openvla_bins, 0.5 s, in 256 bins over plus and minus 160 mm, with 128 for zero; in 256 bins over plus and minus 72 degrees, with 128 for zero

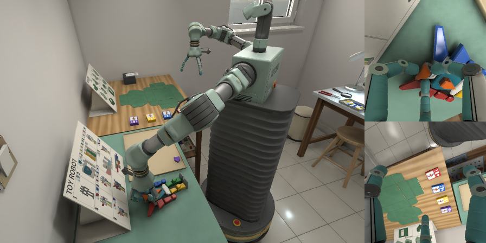R 79 -342 1357, 2 85 53, -55 45 -70, 142, tips 0 -82 147, 71 41 147, -71 41 147. L -149 318 857, 3 84 54, -2 -54 84, 25, tips 0 20 132, 18 -11 132, -18 -10 133. Base. Camera 748, -1 -84 -54

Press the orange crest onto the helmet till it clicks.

128 128 128 128 128 128 255 128 128 128 128 128 128 128 128 128 128 119 122 128 128 128 45 128 128 128 128 128 128 128 128 128 128 128 128
